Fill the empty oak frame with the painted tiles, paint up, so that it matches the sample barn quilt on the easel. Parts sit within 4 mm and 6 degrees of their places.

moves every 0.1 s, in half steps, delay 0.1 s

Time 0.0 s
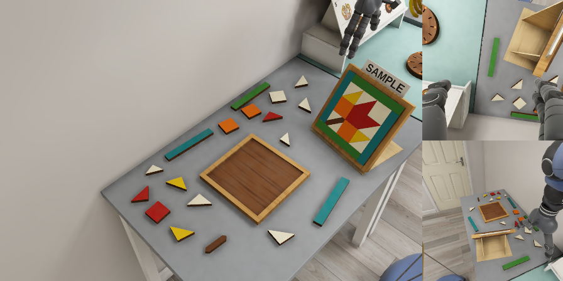C549 R609700531500600500434500425152t500408677i515590678m485590678e707581567

R501498497
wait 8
R500494496t500501500i500499500m500499500
R500484496t500509500i500491500m500491500
R500474496t500512500i500488500m500488500
R499478498t500511499i500489499m500489499
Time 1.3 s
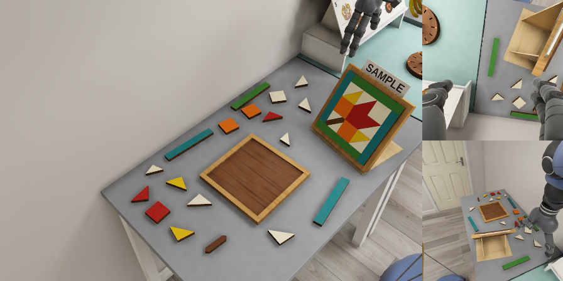C549 R609698531500600500434500425148t500414677i515584679m485584679e707581567

Rt500508499i500490499m500490499
Rt500507500i500489500m500489500
Rt500506500i500488500m500488500
R500498496t500506500i500488500m500488500
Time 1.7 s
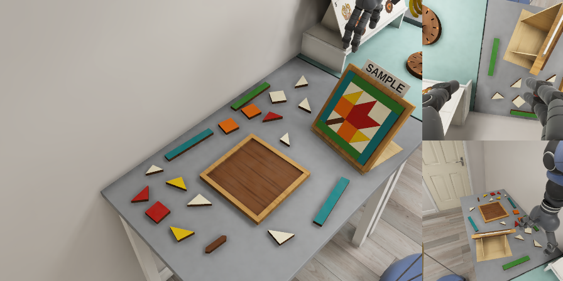C549 R609696531500600500434500425122t500425677i515570678m485570678e708580566

Rt500507500i500488500m500488500
R501496493t500508500i500488500m500488500
R501494493t500508500i500488500m500488500
Rt500509500i500488498m500488498
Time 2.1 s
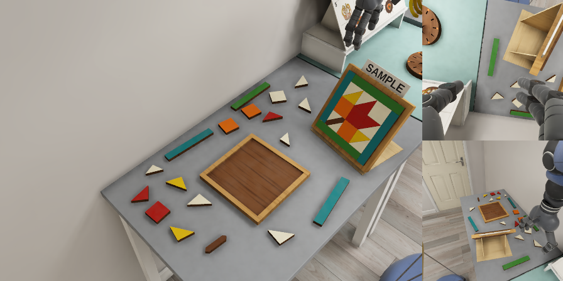C549 R609696531500600500434500425099t500434677i515555678m485555678e708580566

Rt500509500i500488492m500488492
R500498496t500510500i500488487m500488487
Rt500510500i500488485m500488485
Rt500510498i500489490m500489490
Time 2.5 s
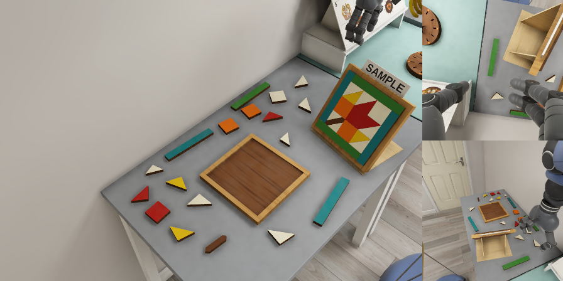C549 R609696530500600500434500425071t500445677i515539668m485539668e708580566

Rt500512490i500489495m500489495 B500501500
Rt500512485i500491498m500491498 B500505499
Rt500511485 B500512499
Rt500510491 B500520498
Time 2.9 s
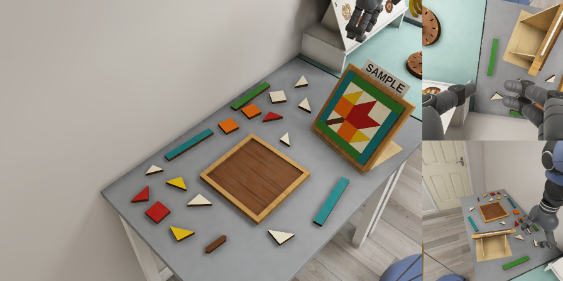C549 R608696530500600500434500425043t500461665i515526660m485526660e707580565

Rt500508496i500499500m500499500 B499527497
Rt500507499 B499534497
Rt500505500 B499541496
Rt500500501 B499548495
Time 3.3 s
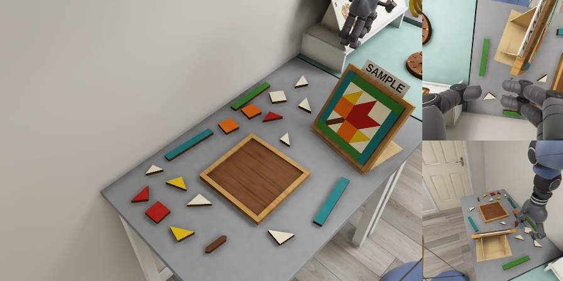C549 R601696520500600500433500425031t500471658i515525660m485525660e701579556

Rt500502500 B500554495
B500557494
B499563493
B499565494
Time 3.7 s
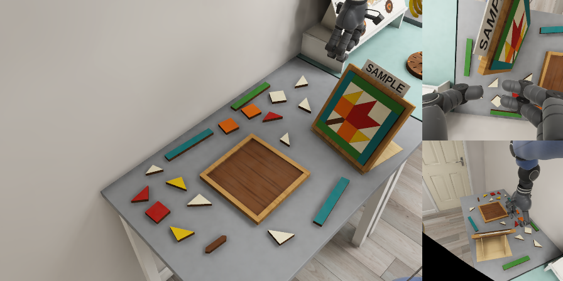C549 R587696504500600500432500427029t500473659i515524660m485524660e689579539

B499568494
B499570493
B499571493
B499571493
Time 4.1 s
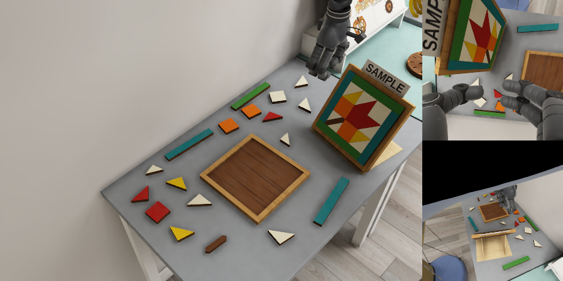C549 R570696484500600500431500428028t500474659i515524660m485524660e673580517

B499569493
B499568493
B499565494
B499562494
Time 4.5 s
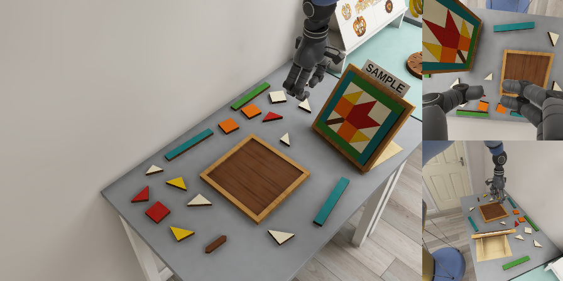C549 R552696464500600500429500430028t500474659i515524660m485524660e656580495

B499557494
B500552495
B500547495
B499541496
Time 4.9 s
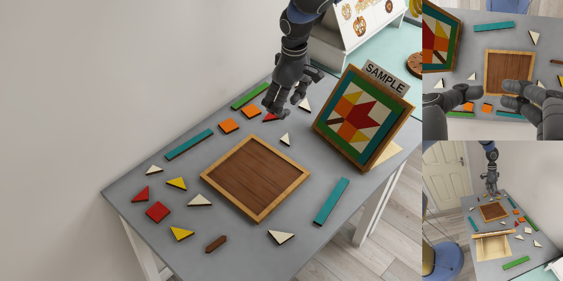C549 R537696448500600501428500431028t500474659i515525660m485525660e641580477

B499534497
B500527497
B500520498
B500512499
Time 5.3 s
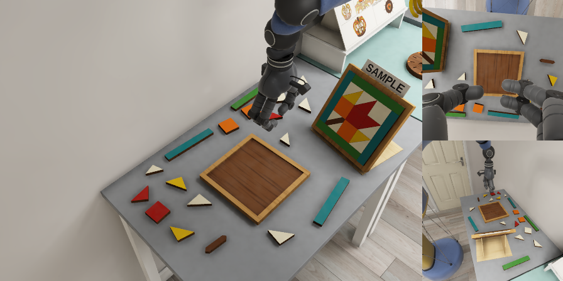C549 R529696439500600501427500431028t500474659i515525660m485525660e632580466

hold
hold
hold
hold
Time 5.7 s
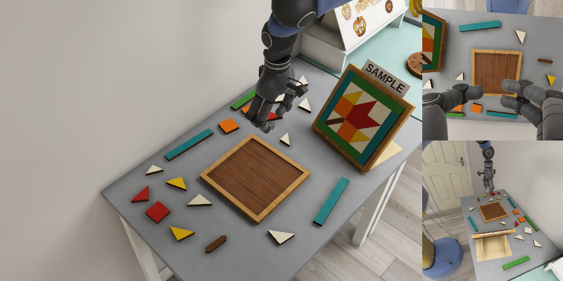C549 R528696438500600500427500432028t500474659i515524660m485524660e630580463

hold
hold
hold
hold
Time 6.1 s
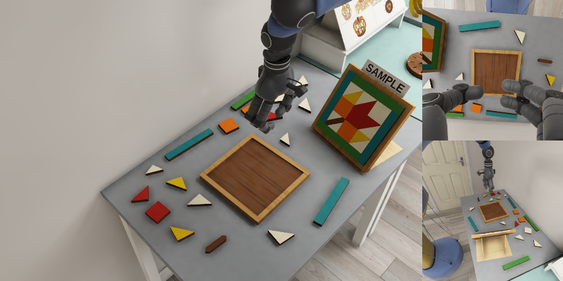C549 R528696437500600500427500431028t500474659i515525660m485525660e630580463

E497500
E479502
E449505
E418508
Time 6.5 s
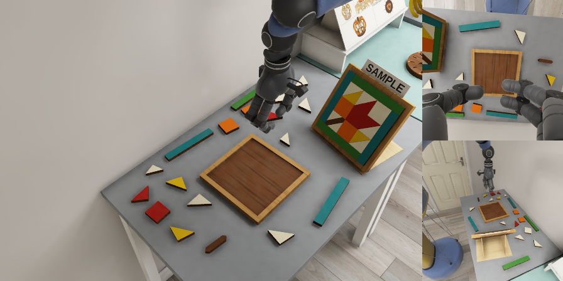C549 R528696438500600500427500432028t500474659i515525660m485525660e630580463

E401509
E405508
E429506
hold
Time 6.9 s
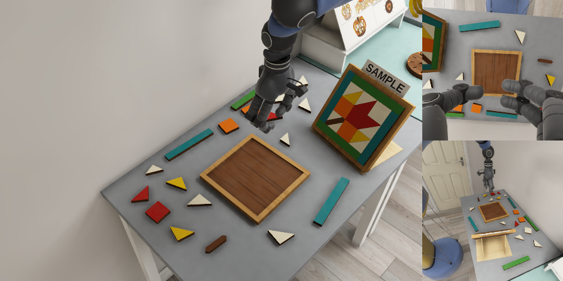C549 R528696438500600500427500432028t500474659i515525660m485525660e630580463

hold
hold
hold
hold
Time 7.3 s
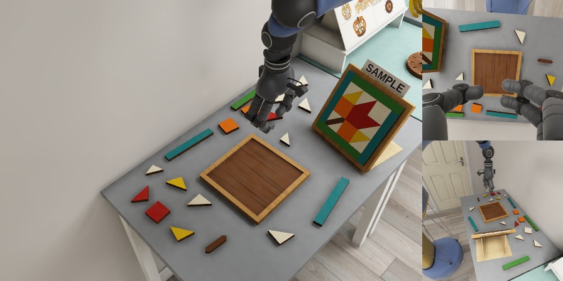C549 R528696438500600500427500432028t500474659i515525660m485525660e630580463

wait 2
R512512491500486500500
R525530484500472500500
R539548478500458500500
R551560473500446500500e523528517
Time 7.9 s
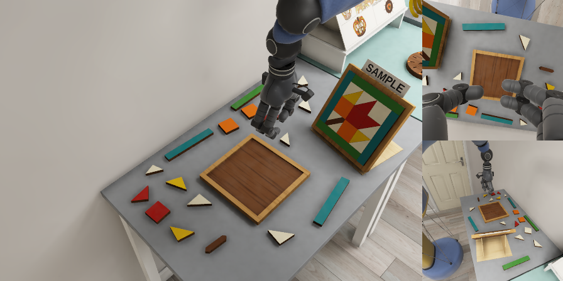C549 R531701436500600500438500422028t500474659i515525660m485525660e631581464

R560572469500434500500e526530519
R564578467499428502500e528536520
R565580465500428500500e524540522
R568580464500428500500e522544521
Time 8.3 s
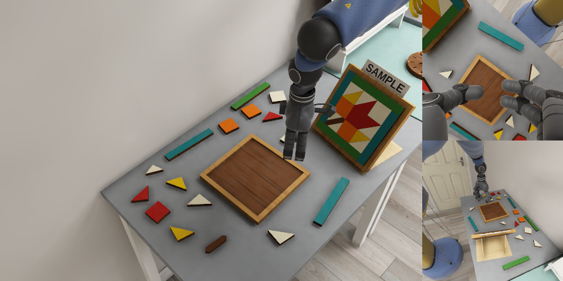C549 R545718430500600500484500401028t500474659i515524660m485524660e636587468

R568582464500426500500e521548523
R568582464499426502500e522550521
R567580466499426502500
R567578466500428500500
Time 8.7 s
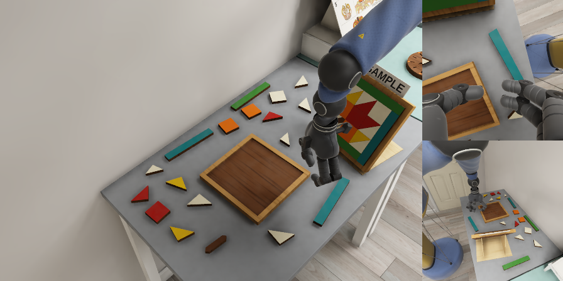C549 R560737423500600500540500408028t500474659i515524660m485524660e639596472

R558568470500438500500e526582528
R547558473500448500500e537602532
R536542481500462500500e537592525
R523526487502476501500e529556514
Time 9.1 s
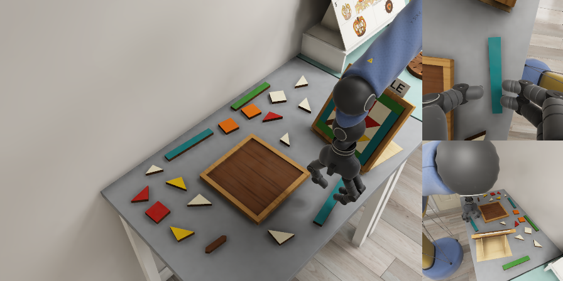C549 R571752417500600500576500435028t500474659i515524660m485524660e643613478

R511512492502488501500e518524505
R503502495500496500500
hold
hold
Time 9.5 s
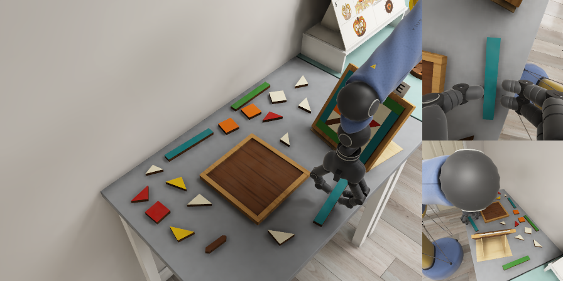C549 R574754416499600500581501441028t500474659i515524660m485524660e646620480

hold
hold
hold
hold
R498498499
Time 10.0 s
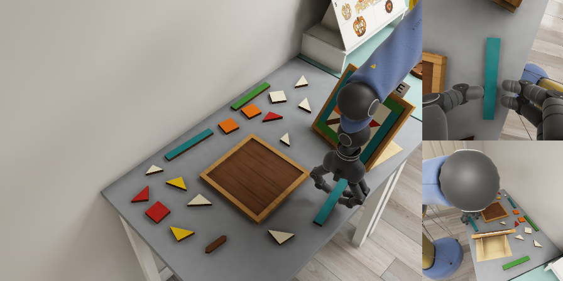C549 R574754416499600500581501441028t500474659i515524660m485524660e646620480

hold
hold
hold
R499508497501500498500
R497520501
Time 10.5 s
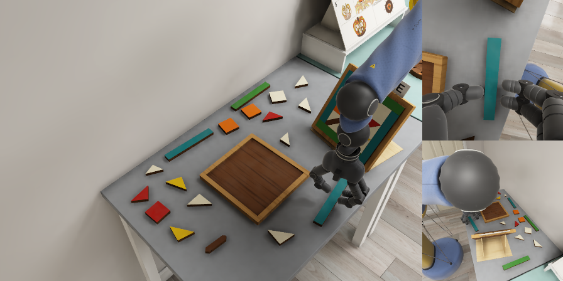C549 R573754417499600500581501441028t500474659i515524660m485524660e646620480

R497524501503500499500
R498522499
R499518497
R499512497
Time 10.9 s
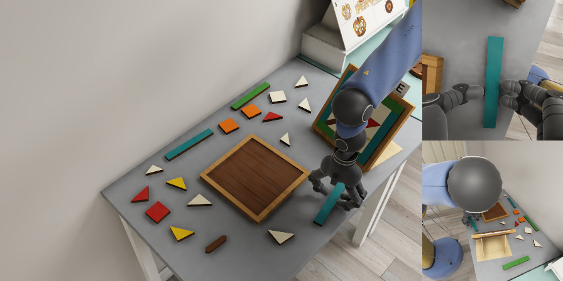C549 R573760417500600501581500441028t500474659i515524660m485524660e643624480

hold
hold
hold
R501498498t500505500i500495500m500495500
hold
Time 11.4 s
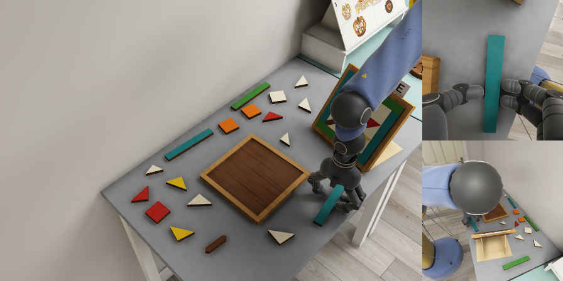C549 R573762417500600501581501441028t500474659i515524660m485524660e643626480

Ri500495500m500495500
Rt500503500i500495500m500495500
Rt500498500i500499500m500499500
Rt500500499i500499499m500499499
Rt500502497i500498498m500498498
